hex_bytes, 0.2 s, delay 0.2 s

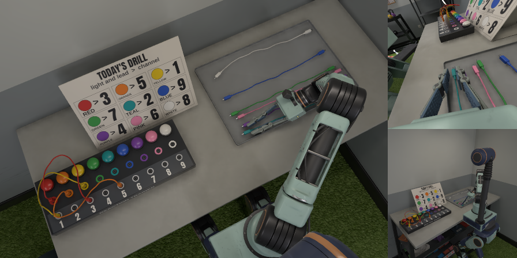R 220 1136 429, -79 50 -35, -41 -1 91, 20. Base. Camera 1178, -1 94 35, 100 1 0

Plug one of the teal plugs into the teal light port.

7D97FE82B800800800DB0800800800
